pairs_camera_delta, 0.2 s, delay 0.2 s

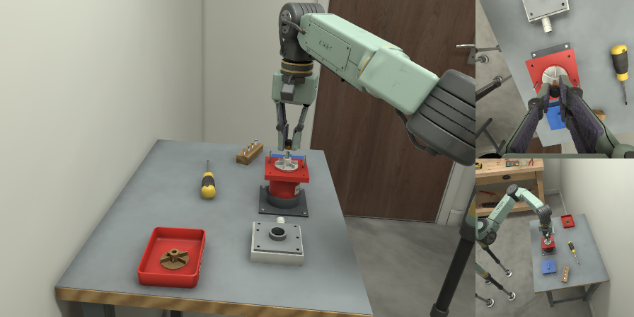R 112 -38 833, -4 90 43, -94 -17 28, 13. Base. Camera 473, 4 -90 -43

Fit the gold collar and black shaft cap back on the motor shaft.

position x=+0 y=+4 z=+2 grip=-13 | base forward=+0 left=+0 turn_left=+0.0
